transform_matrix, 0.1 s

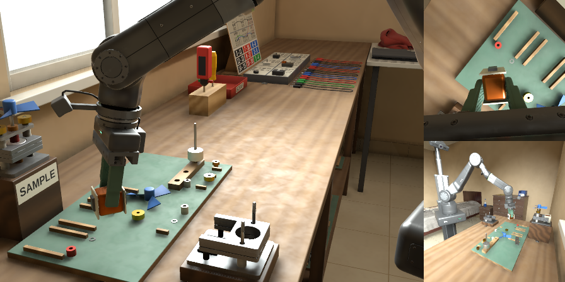R 553 396 118, 8 16 -98, 91 -41 0, 34. Base. Camera -18 809 466, 61 -72 -35, -76 -65 0
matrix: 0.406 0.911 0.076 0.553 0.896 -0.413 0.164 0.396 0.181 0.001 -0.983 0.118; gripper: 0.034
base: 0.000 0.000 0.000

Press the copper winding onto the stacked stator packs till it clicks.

matrix: 0.179 0.983 0.028 0.507 0.969 -0.181 0.171 0.367 0.173 -0.004 -0.985 0.130; gripper: 0.000
